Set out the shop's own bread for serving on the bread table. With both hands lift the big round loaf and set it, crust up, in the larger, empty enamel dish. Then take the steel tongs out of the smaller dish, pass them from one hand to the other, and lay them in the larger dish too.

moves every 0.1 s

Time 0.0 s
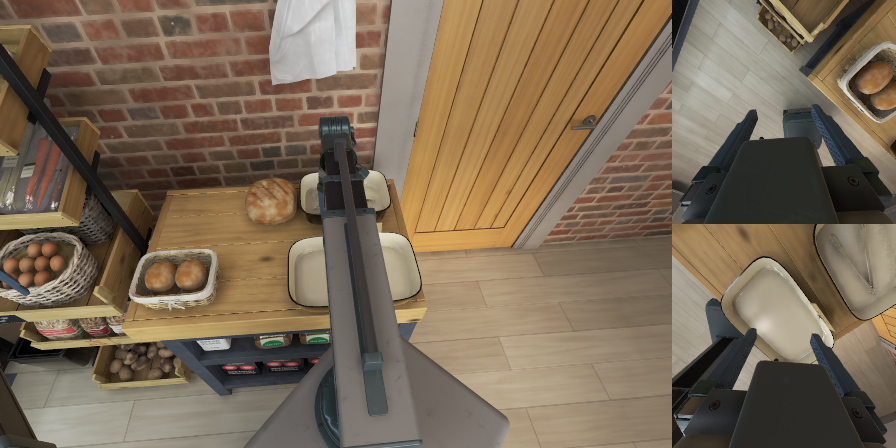C550 R497675413500600500565500576080e499612387 L312675335500600500565500576080e332612318

R500498499500500500460 L501498499500500500485
R499498499500501500460 L505498505500502500500
R497498499500503501460 L512498514501504500500
R495499500501505502500 L522498525502508500500
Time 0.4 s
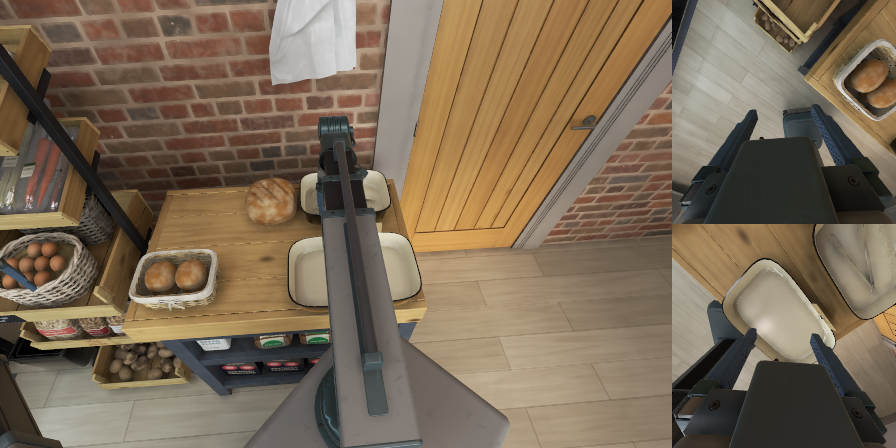C550 R496675413499600500567500574079e499612387 L316675339500600501568499573078e334612320

R493498501501506503500 L531498535502511501500
R491498502500507503460 L536498540502512501500
R490498504500508503462 L537498540502512500500
R489498505501509503500 L538498539503513500500
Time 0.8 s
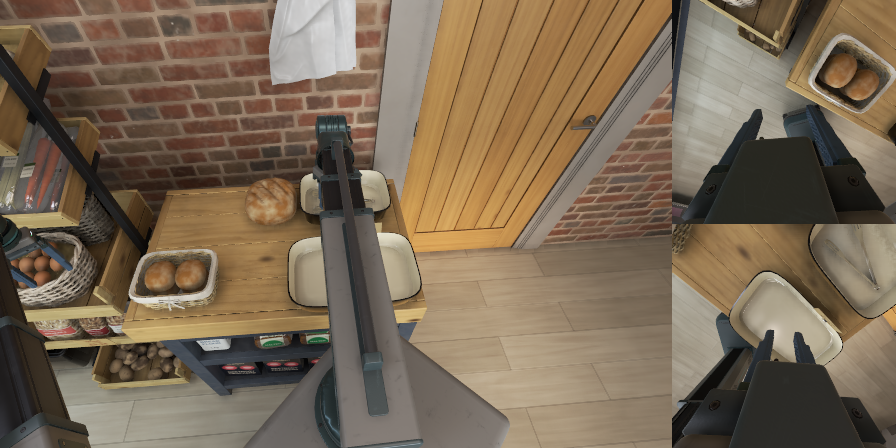C550 R491675415495600501575503566022e497612388 L331675357500600504580498560065e346612333

R490498505501509503500 L538498538503513500500
R490498506500509503500 L539498537503513500500
R489498508500509503500 L540498536503513501500
R488498511501509504500 L541498535503513501500
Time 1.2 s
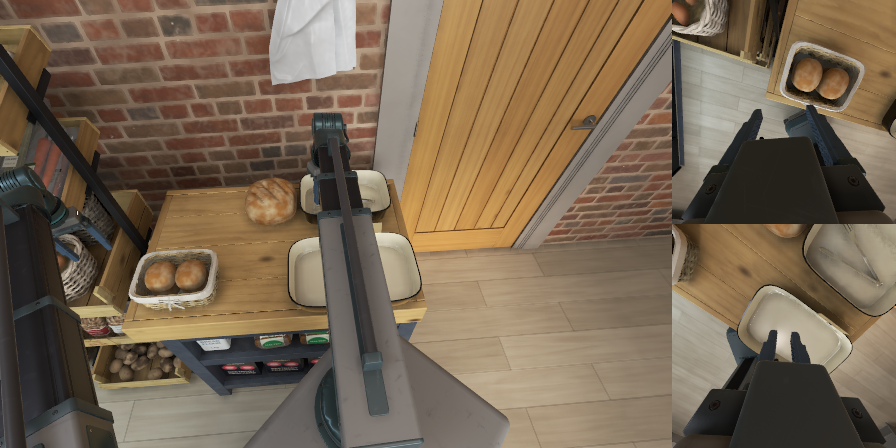C550 R487675418491600502583506555020e495612390 L348675374500600508590497543065e360612346

R488497512501509504500 L542498535504513500500
R488497513500510504500 L542497535504513500500
R487497515500510504500 L542497534504513501500
R486497518500511504500 L542497534504513501500
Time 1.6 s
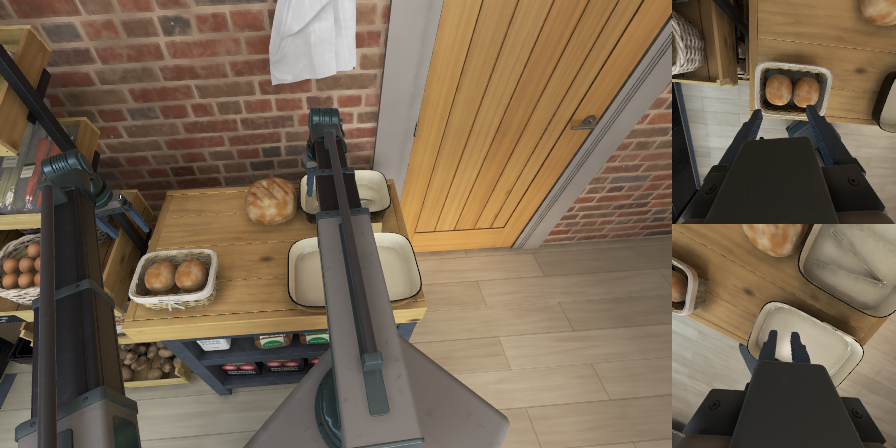C550 R481675425486599504590511542020e493612396 L366675389500599513597496524065e376612357

R486497520500511504500 L543497533504513501500
R485496523500511505500 L543497533505513501500
R484496525500512505500 L544496533505513500500
R484496529499513505500 L543496532506513500500
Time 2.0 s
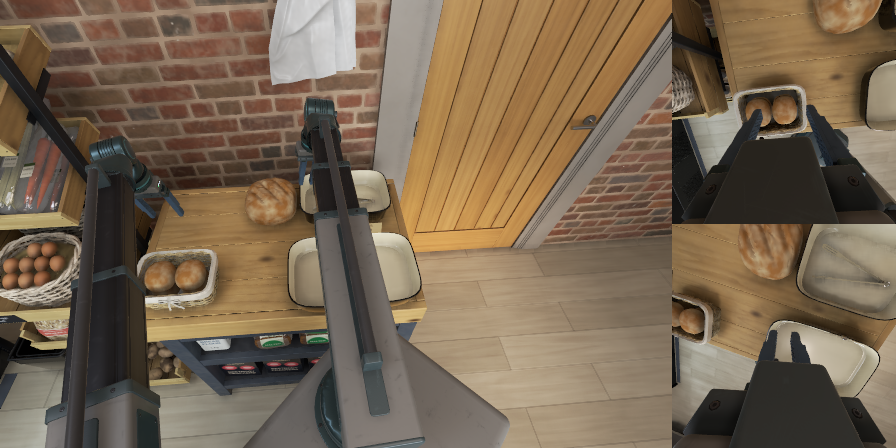C550 R474674436480598507595518525020e491612405 L385674405503598519600497504065e391612367

R483495533499513506500 L542496533506513501500
R481495538499514506500 L542495534506514502500
R480495543499515506500 L542494535507514502500
R480494547499515507500 L538494534508513501500
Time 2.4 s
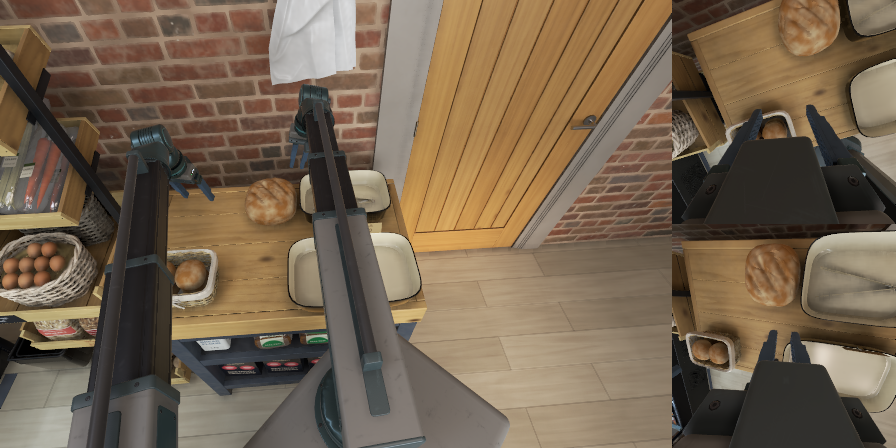C550 R466673454473596510596527504020e487612420 L403673420505596528599500483065e405612377

R480493549499515507500 L535493533508512501500
R482494546499513506500 L529493529507510502500
R485494540499511505500 L521494523506508502500
R487494535499510505500 L516494519505507501500
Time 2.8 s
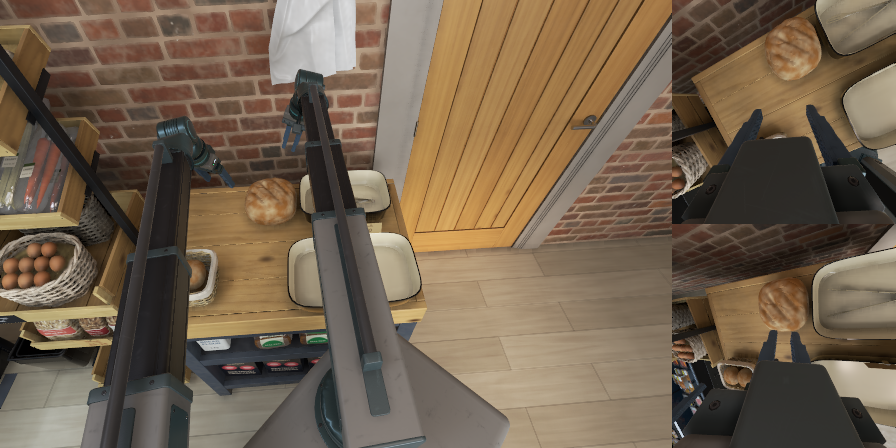C550 R458671474467593513593535486020e483612437 L414671432507593536595505470065e415612384

R486493539499511506500 L515493521506506501500
R485493546499511506500 L515492525507506501500
R484493550499511506500 L512492525507507502500
R484493551498512506500 L509492525507506502500
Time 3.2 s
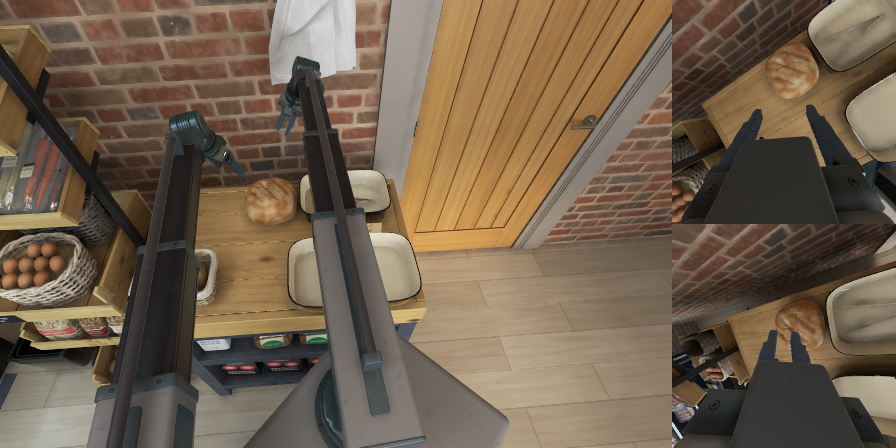C550 R451670494461591517585542470020e480612455 L420669444508590544592510461065e419612390

R487494541498510505500 L506492519506505502500
R491494528499507503500 L503494513504503501500
R496495514 L501495505
R499495503501501501500 L501496500501500500500
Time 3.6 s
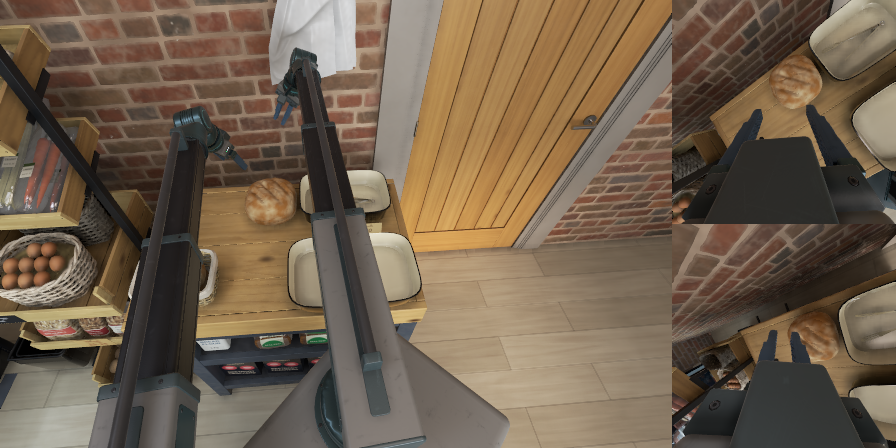C550 R448669506459589519581545462020e477612467 L421668449509588547590513458065e420612394

hold
hold
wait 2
R500498498 L500498499
R500501498 L500501499
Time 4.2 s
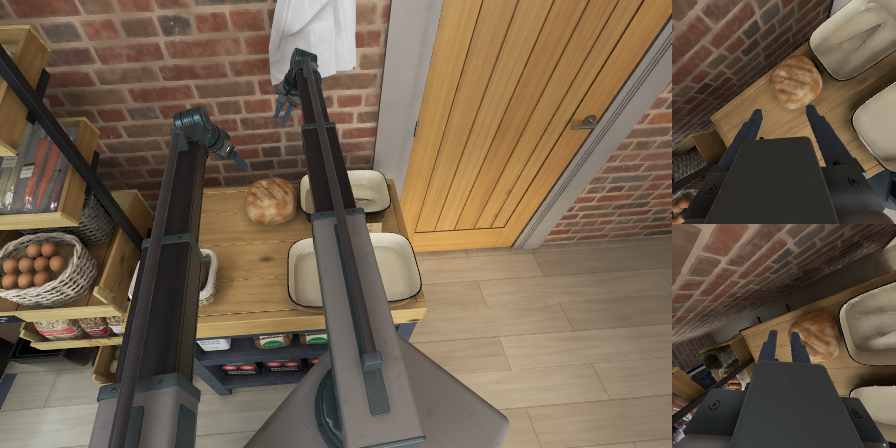C550 R448669505459589519580546462020e477612467 L421668449509587548590514459065e420612394

R500506498e500509502 L500506498e500509501
R500511499e500514502 L500512498e500514501
R500517499e499519502 L500517498e500519502
R500521499e498522502 L500522499e500522503
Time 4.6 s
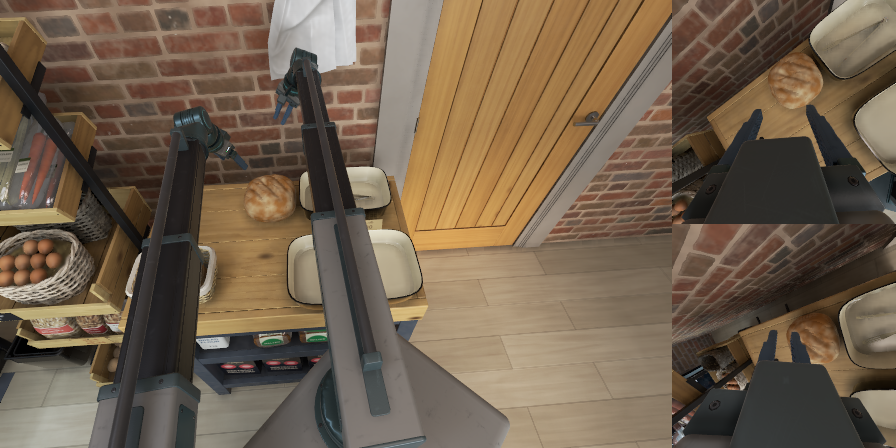C550 R448669506459589519580545462020e477612467 L421668449509587548590514459065e420612394

R500526498e497523503 L500526499e500523505
R500526498e496522503 L500526499e500522506
R500524498e498522502 L500524498e500522503
R500524498e499522502 L500525497e500522502
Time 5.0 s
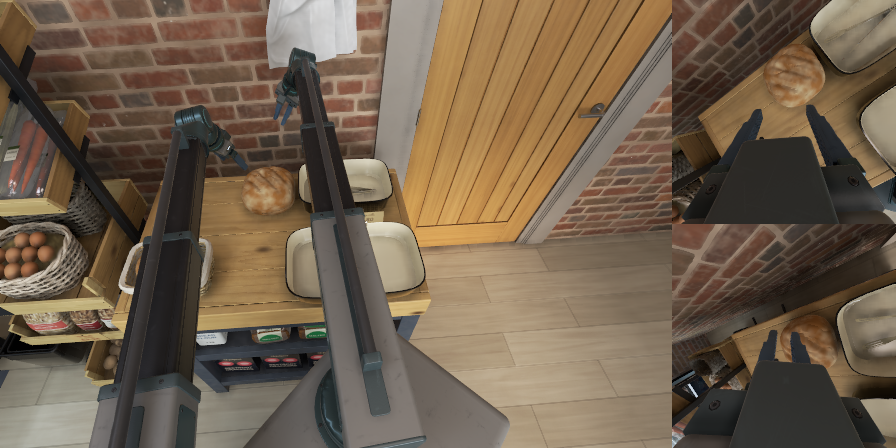C550 R448669505460590519581544461020e477612468 L421668449508588546590513458065e420612395

R500524498e500522502 L500524498e500522502
R500523499e500522502 L500523499e500522502
R500523499e500522502 L500523499e500522501
R501524499e499522502 L500525498e500522502
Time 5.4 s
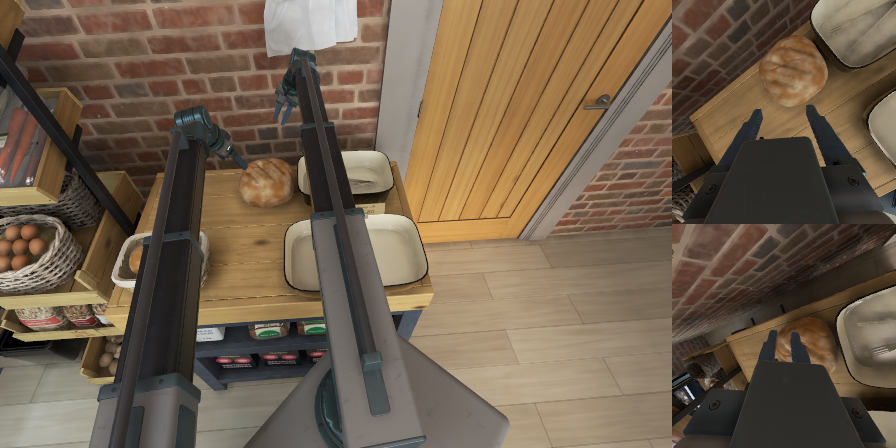C550 R448669506460590519581544461020e477612468 L421668449508588546590513458065e420612395

R501523498e500522502 L500524498e500522502
R500524498e499522502 L500524498e500522502
R500524498e499522502 L500524498e500522502
R500523499e499522502 L500523499e500522502
